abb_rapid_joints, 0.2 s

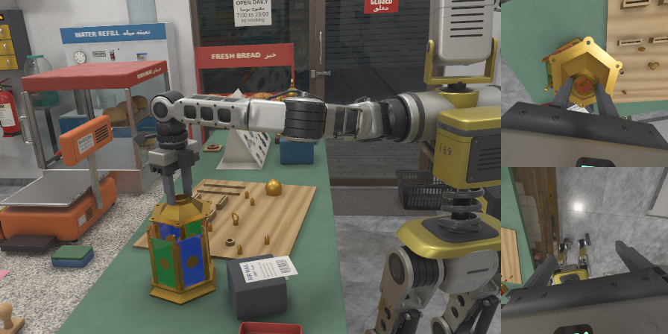R joints 154 37 -126 90 -43 101 -139, 388 -217 416, 0 0 -100, 0 -100 0, 110. L joints 70 134 -76 74 -77 93 -13, 10 703 217, 0 0 -100, 70 -71 1, 43. Torso joints 464. Base. Camera -899 686 603, 93 -16 -34, -18 -98 -5
T_ROB_R: MoveAbsJ [154.2,37.3,-125.7,89.6,-43.2,101.2,-139.1], vmax, fine, tool0;
T_ROB_R: g_MoveTo 110.0;
T_ROB_L: MoveAbsJ [70.4,133.7,-76.2,74.2,-76.6,93.1,-12.9], vmax, fine, tool0;
T_ROB_L: g_MoveTo 43.2;
Set_torso [463.6];
Set_base [0.0,0.0,0.0];

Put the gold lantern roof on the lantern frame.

T_ROB_L: MoveAbsJ [70.9,133.8,-77.6,70.7,-76.9,92.9,-16.8], vmax, fine, tool0;
T_ROB_L: g_MoveTo 30.2;
Set_base [-0.2,0.0,0.0];
